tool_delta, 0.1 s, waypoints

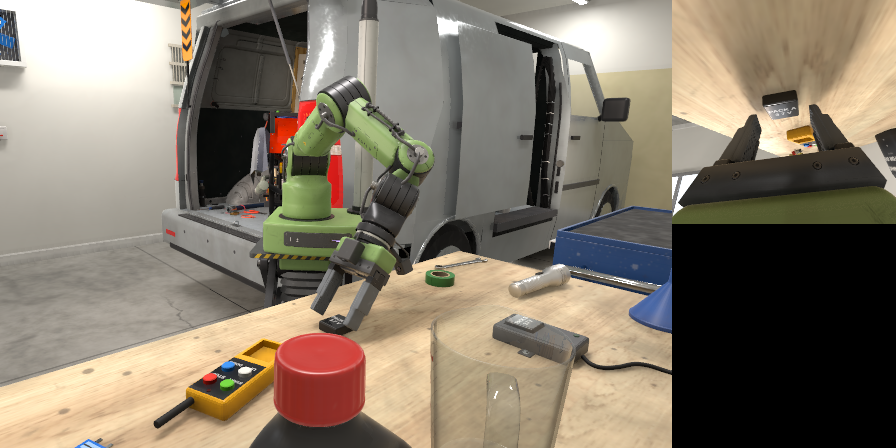R 6 289 675, -44 80 -41, 68 0 -74, 69. Camera 1219, 0 21 98, 100 -2 0

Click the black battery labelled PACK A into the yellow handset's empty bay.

R501499500499500499460
